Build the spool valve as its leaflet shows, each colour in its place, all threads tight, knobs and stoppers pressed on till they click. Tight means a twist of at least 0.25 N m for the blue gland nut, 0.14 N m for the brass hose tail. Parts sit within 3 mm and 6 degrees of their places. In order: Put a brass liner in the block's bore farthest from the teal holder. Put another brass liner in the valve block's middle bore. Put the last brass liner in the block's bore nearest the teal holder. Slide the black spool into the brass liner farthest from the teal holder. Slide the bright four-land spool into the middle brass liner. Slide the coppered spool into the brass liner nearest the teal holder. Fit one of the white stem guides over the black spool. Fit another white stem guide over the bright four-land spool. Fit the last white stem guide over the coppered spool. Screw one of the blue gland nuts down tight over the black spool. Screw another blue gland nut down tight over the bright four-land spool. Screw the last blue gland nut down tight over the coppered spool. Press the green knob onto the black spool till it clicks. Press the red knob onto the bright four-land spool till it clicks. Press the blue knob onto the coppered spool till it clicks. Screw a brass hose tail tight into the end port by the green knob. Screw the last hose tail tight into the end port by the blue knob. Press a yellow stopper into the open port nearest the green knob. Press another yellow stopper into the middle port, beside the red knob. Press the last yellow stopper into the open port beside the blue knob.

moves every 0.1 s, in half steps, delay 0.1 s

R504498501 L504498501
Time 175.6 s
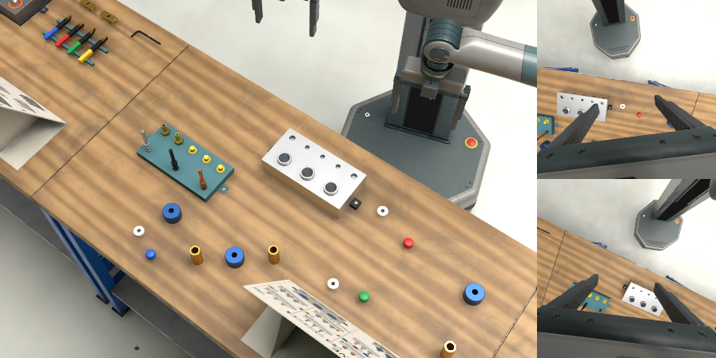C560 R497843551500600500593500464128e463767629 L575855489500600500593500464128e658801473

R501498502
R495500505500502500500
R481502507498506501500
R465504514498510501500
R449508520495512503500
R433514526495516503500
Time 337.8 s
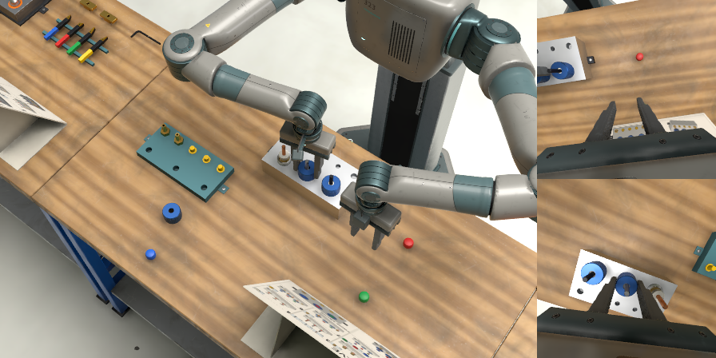C560 R508909487500600500415500553046e437844533 L540891429500600500578500437048e623816417

R501498504500646500500e499512502
R501498504500646500500
R501498504500642500500
R501498504500578500500
R501498504500486500514
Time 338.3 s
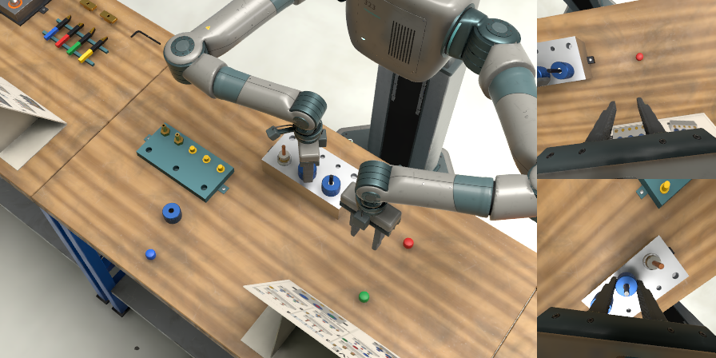C560 R508909487500600500504500600046e437846533 L540891429500600500578500437048e623816417

R501498504500410500510
R501498502500372500500e498486499
R499498502500360500500
R499498502500358500500
R499498502500356500500
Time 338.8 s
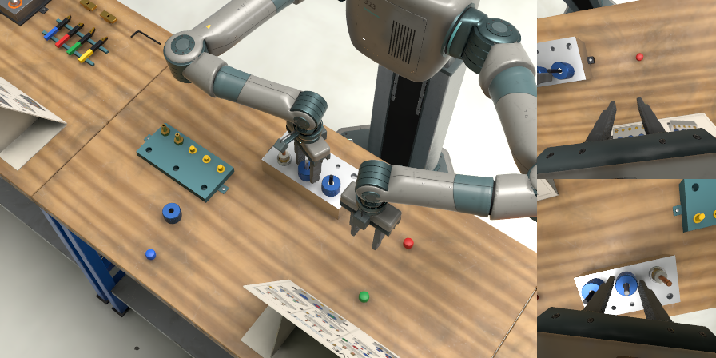C560 R508909487500600500441500581056e437845533 L540891429500600500578500437048e623816417

R499498502500356500500
R499498502500358500500e495486503
R499498504500358500500
R499498504501358498500
R501500504501358498500
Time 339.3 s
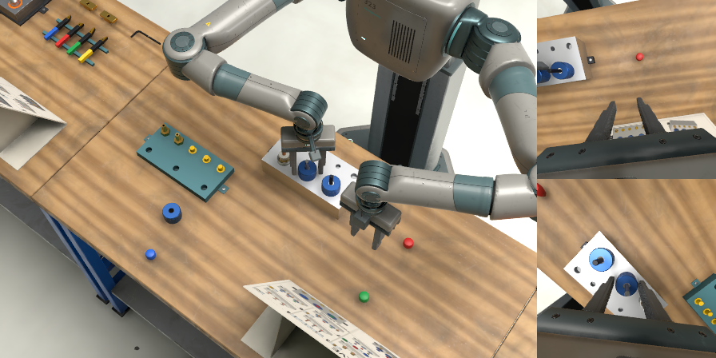C560 R508909487499600500401499489056e437842533 L540891429500600500578500437048e623816417

R499500502500358500500
R499498502500356500500
R499498502500356500500e501484498
R501498502500358500500
R501498502500358500500
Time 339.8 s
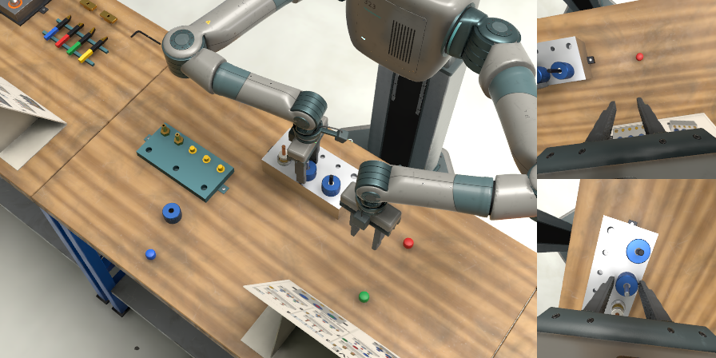C560 R508909487500600500461500408056e437840533 L540891429500600500578500437048e623816417

R501498504500358500500
R499498504500356500500
R499498504500356500500
R499498502500358500500
R499498502502358501500
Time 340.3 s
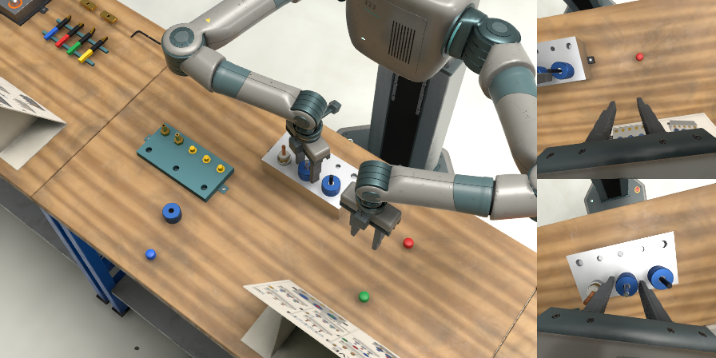C560 R508909487500600500560500420056e437838533 L540891429500600500578500437048e623816417

R499498502502358501500e501488498
R501498502500358500500
R501498502500358500500
hold
R499498504500494500500
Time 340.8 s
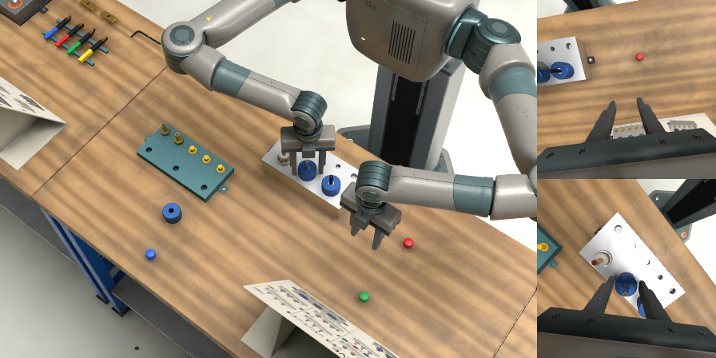C560 R508909487500600500599500511056e437836532 L540891429500600500578500437048e623816417

R499498504500576500485
R499500502500622500500
R501500502500636500500e500506500
R499500502500640500500
R499500502500640500494
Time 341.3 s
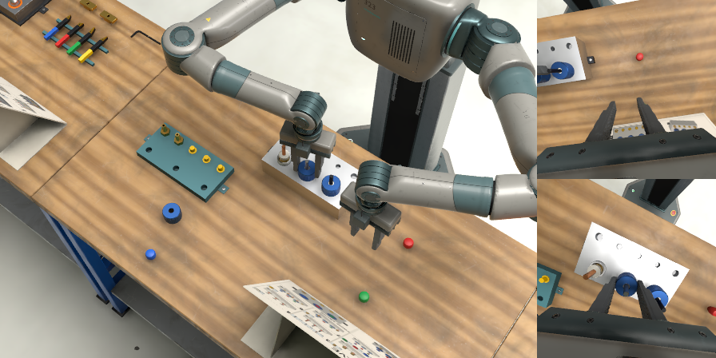C560 R508909487500600500589500454046e437837532 L540891429500600500578500437048e623816417

R499500502500640500500
R499500502500640500500
R499500504499642502500
R499500504499642502500
R499500504499640502500e500506500
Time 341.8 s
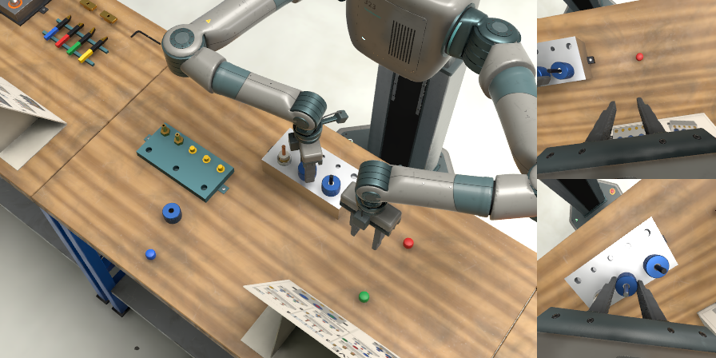C560 R508909487500600500506500400046e437839533 L540891429500600500578500437048e623816417

R499500504500640500500
R499500504500640500500
R499500504498640499500
R499500504498640499500
R501500504500640500500
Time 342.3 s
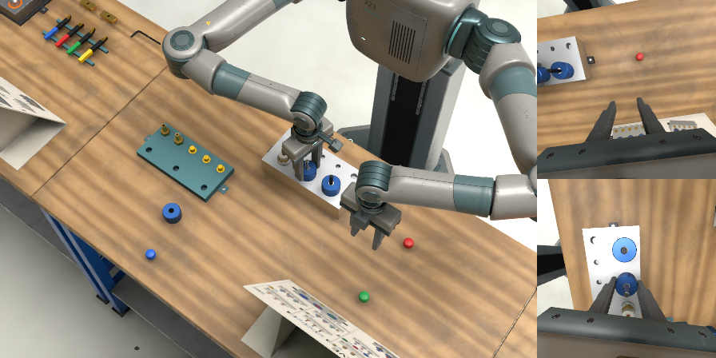C560 R508909487500600500418500443046e437841533 L540891429500600500578500437048e623816417

R501500504500640500500e500506500
R501500504500640500500
R501500504500642500500
R501500504500646500500
R501500504500648500500
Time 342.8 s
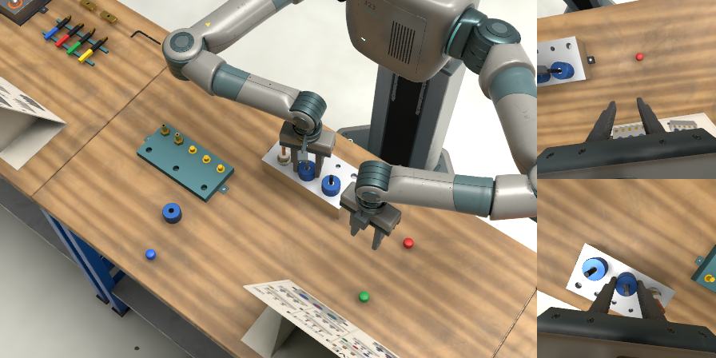C560 R508909487500600500409500541046e437843533 L540891429500600500578500437048e623816417

R499500502500650500500
R499500504500622500500
R499498504500576500500
R501498504500534500500
hold
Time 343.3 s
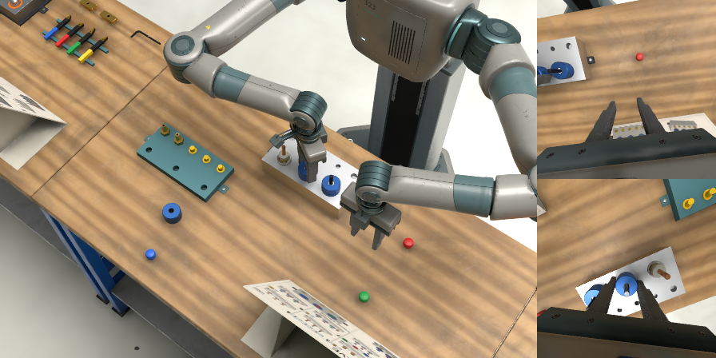C560 R508909487500600500469500595048e437846533 L540891429500600500578500437048e623816417

hold
R499498504500502500504
R499498504500502500514
R499498504500502500512
R499492502
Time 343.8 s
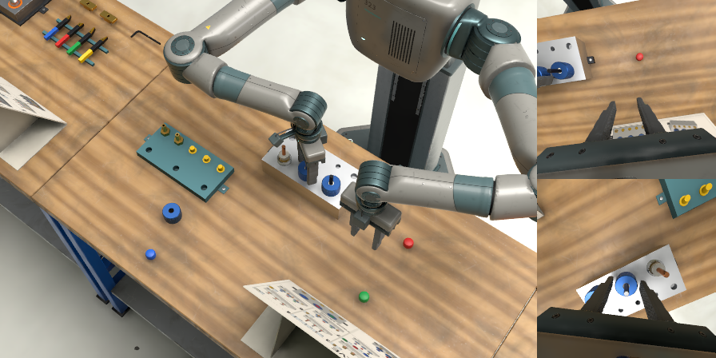C560 R508909487500600500471500596061e437846533 L540891429500600500578500437048e623816417

R499472502
R498450499
R485434494500494500500
R464430486500482500500
R431438473500454500504
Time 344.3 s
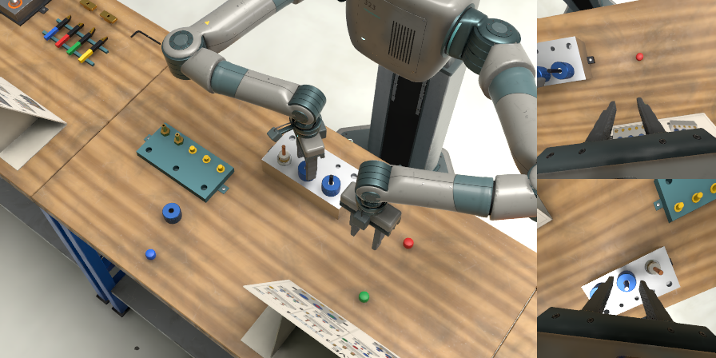C560 R507901486500600500470500595059e437842533 L540891429500600500578500437048e623816417

R403452462500428500503
R382474460500410500500
R375492465500402500500
R373508472500398500500
R374518477498398501500e470506552
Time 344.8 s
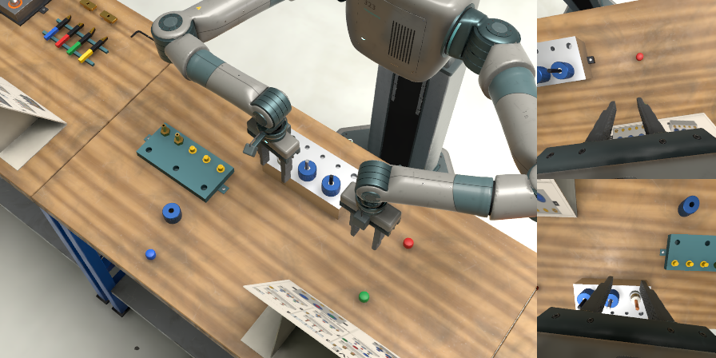C560 R485895479500600501424500565062e431837541 L540891429500600500578500437048e623816417

R373526480498398501504
R373532480498398501500
R375534481498398501500
R375536481499398502500
R375536481499400502500
